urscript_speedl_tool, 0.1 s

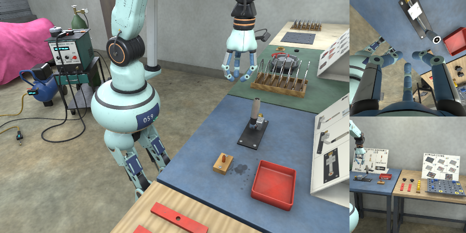R 193 291 666, -1 100 0, -15 -1 -99, 24, tips 0 -21 147, 17 10 147, -17 10 147. Base. Camera 518, -2 55 83, 100 4 0

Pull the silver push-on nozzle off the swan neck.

speedl(in_tool([0.099, 0.086, -0.004, 0.00, 0.00, 0.00]), a=5)
rq_move(176)
set_thumb([0.000, 0.000, 0.000])
set_index([0.000, 0.000, 0.000])
set_middle([0.000, 0.000, 0.000])
set_base([0.000, 0.000, 0.00])
